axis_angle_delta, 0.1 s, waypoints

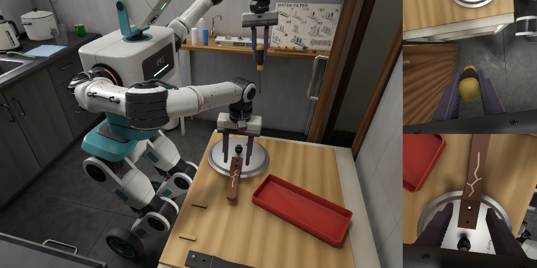R 459 -98 81, 0 0 -100, -98 -18 0, 61. L 433 288 294, 12 -8 -99, -99 -12 -11, 29. Base. Camera 619 -764 686, -32 74 -59, 93 38 -3

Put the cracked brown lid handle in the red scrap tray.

right position: 0.0 0.0 -1.3; rotation: 0.26 -0.12 -0.96 0.7; gripper: 5.1
left position: 0.0 0.0 0.0; gripper: 0.0
base: 0.0 0.0 0.0
